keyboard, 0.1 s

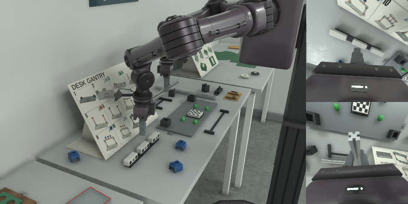R 76 500 1363, 2 100 -10, -21 -9 -97, 19. L -29 526 969, 1 100 0, 13 0 99, 0. Base. Camera 1399, 1 39 92, 100 -2 0

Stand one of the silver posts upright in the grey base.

R> d1 r4 s12 k1 e7 l4 x19
